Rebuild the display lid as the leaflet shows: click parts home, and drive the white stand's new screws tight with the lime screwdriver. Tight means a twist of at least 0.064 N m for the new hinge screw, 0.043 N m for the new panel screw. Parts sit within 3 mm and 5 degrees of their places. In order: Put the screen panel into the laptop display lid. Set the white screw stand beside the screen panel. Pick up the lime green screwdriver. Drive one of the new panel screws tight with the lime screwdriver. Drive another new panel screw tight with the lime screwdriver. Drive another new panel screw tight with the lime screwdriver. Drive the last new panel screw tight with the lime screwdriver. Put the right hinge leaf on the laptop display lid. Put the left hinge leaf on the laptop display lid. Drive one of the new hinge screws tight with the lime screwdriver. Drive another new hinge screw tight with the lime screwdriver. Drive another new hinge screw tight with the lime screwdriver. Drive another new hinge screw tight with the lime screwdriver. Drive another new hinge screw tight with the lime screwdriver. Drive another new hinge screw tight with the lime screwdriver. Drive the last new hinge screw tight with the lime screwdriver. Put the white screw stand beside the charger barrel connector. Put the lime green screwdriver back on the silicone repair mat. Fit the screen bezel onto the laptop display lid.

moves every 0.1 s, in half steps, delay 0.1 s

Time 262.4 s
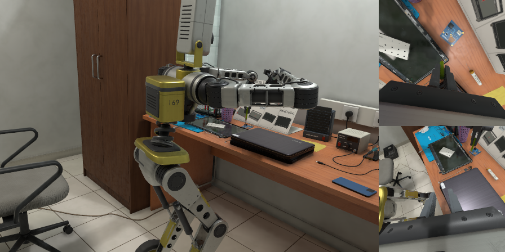C517 R580584622465571561587500550030e600551516 L589616709498600502600502507010e518558700

L500500500503380499500
L500500500503380497500
L500500500503380497500
L500500500503380497500
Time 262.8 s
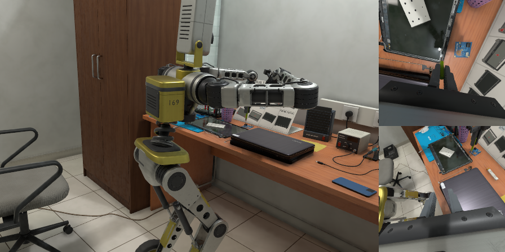C517 R580584622465571561587500550030e600551516 L589616709498600502557500582010e518558700

L500500500503378499500
L500502500503378499500
L500500500503380499500
L499500502503380497500
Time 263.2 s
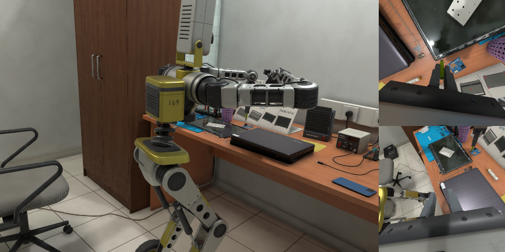C517 R580584622465571561587500550030e600551516 L589616709498600502470498595010e518559700

L500500500503380497500
L500500500503380499500
L500500500503380499500
L500500500503378497500
